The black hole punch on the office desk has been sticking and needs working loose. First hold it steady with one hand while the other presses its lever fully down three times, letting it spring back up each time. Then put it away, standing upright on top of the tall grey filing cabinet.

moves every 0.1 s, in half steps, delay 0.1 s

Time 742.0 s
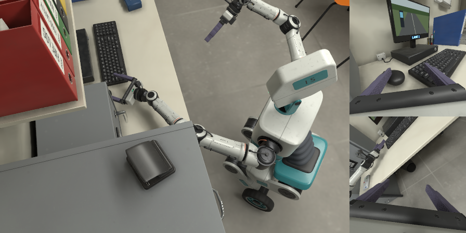C564 R538842540439571464527561574128e644828548 L405854476411518543542494590116e516831392

hold
hold
hold
hold
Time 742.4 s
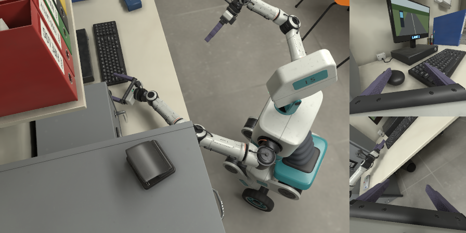C564 R538842540439571464527561574128e644828548 L405854476411518543542494590116e516831392

hold
hold
hold
hold
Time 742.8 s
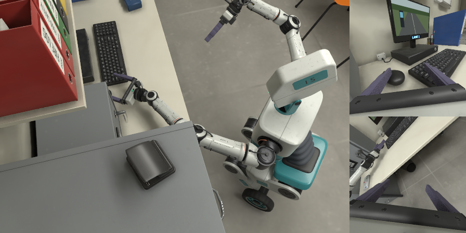C564 R538842540439571464527561574128e644828548 L405854475411518543542494590116e516831392

hold
hold
L502498501
L499492502
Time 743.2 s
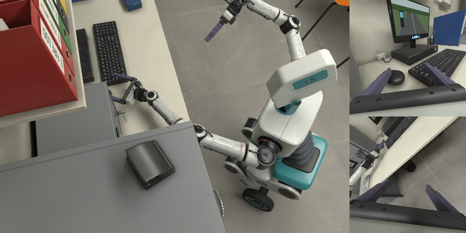C564 R538842540439571464527561574128e644828548 L405854475411518543542494590116e516831392

L486488498501500494500
L476488495498500490500
L473490496500500491500
L482500500
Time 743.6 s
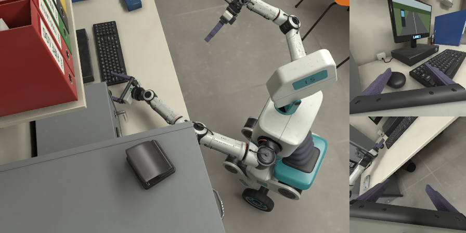C564 R538842540439571464527561574128e644828548 L402852475412522543542493590116e517830396

L490514502
L496518500
L499516502
hold
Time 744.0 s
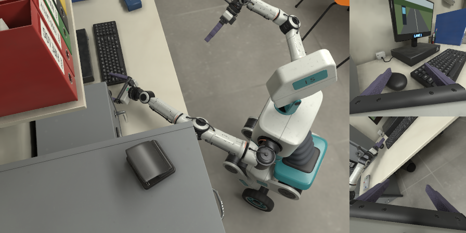C564 R538842540439571464527561574128e644828548 L400853475413524543542492590116e519834403

L500508500
hold
hold
hold
